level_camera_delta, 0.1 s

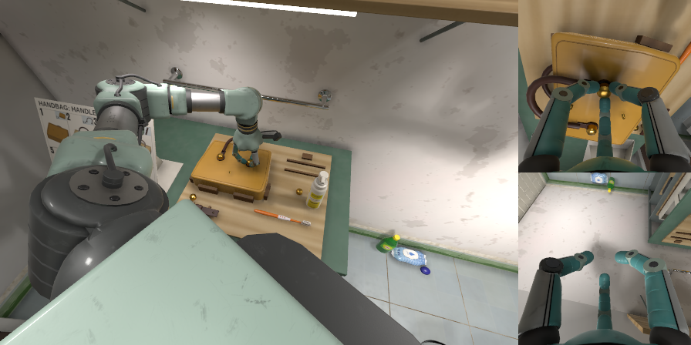R 526 270 61, 31 79 53, -76 -13 63, 38, tips 0 -27 147, 23 13 146, -23 13 146. L -35 602 503, 0 100 0, 49 0 -87, 18, tips 0 16 146, 15 -8 146, -15 -8 146. Base. Head 42 53. Camera 694, 0 80 60, 100 0 0

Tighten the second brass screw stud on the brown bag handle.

R500500500500500500501t500500500i500500500m501501500 L500500500500578500485t500493497i489506495m510505495 B500500500 E499500
